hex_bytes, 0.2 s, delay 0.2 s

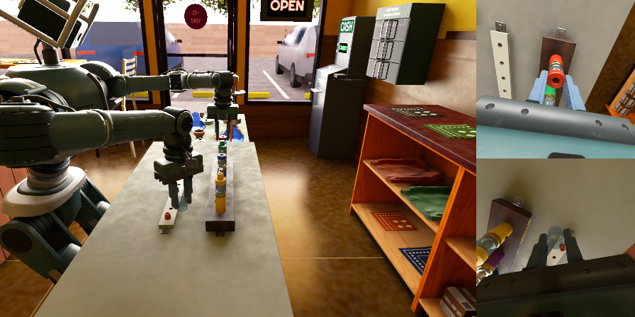R -137 398 644, 0 100 0, -74 0 -68, 27. L -52 366 1054, -1 100 0, 100 1 -1, 28. Base. Camera 506, 1 40 92, 100 -2 0

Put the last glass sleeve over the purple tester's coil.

7AD66A7408147FF6C1D008007FF8007F4800D38D4E800800800
